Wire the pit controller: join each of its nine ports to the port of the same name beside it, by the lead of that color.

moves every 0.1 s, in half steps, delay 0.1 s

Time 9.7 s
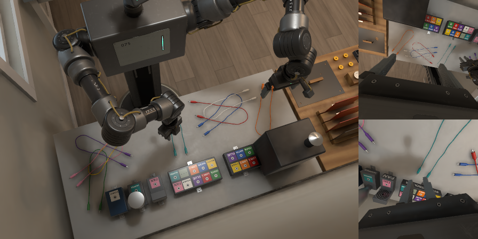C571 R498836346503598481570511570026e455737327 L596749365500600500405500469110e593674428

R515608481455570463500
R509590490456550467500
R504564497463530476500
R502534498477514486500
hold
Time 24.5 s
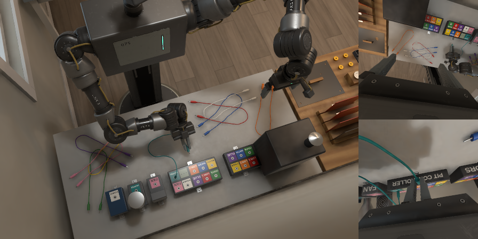C571 R518859338526571434593500536011e438805346 L596749365500600500405500469110e594673428

R470456489501504496500
R448442478507518483500
R430442469513536467500
R419454465519552454500
R417468465521564444500
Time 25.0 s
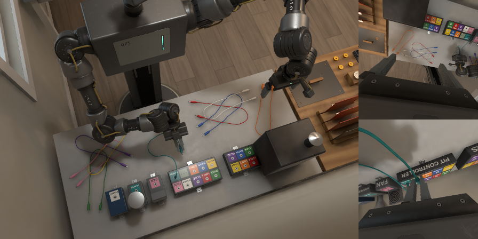C571 R505847332526571435597479516011e421814350 L596749365500600500405500469110e594673428

R422480469522570437500
R422482469524572435500
R424484470524570437500
R424484470524570437500
R427484466524570437500
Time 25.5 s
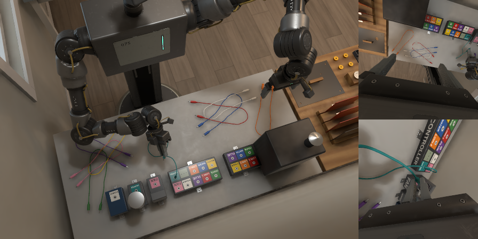C571 R488843326525571434569439460011e403814348 L596749365500600500405500469110e594673428

R431486461524570437500
R435488454524572435500
R441488449524570435500
R445490440522570437500
R448492434522570437500
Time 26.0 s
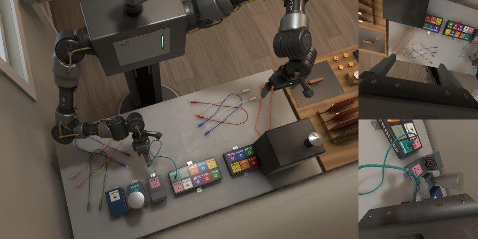C571 R470839313523571434486435425011e381812350 L596749365500600500405500469110e594673428

R453490427522570436500
R456490422522568436500
R460494421520568438500
R463500423518568440500
R469532438517560446500
